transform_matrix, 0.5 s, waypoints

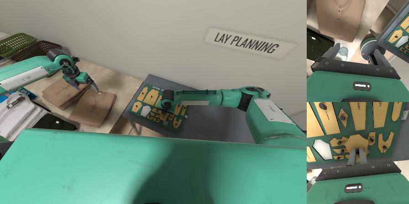R 437 -52 72, 0 0 -100, -30 -95 0, 10. L 486 439 249, 0 0 -100, 0 -100 0, 110. Base. Camera 123 7 746, 51 4 -86, 7 -100 0
right matrix: 0.954 -0.299 0.002 0.437 -0.299 -0.954 -0.005 -0.052 0.003 0.004 -1.000 0.072; gripper: 0.010
left matrix: 1.000 0.001 -0.001 0.486 0.001 -1.000 -0.001 0.439 -0.001 0.001 -1.000 0.249; gripper: 0.110
base: 0.000 0.000 0.000

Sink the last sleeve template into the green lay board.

right matrix: 0.940 -0.342 0.004 0.471 -0.342 -0.940 -0.002 0.063 0.005 0.000 -1.000 0.066; gripper: 0.000
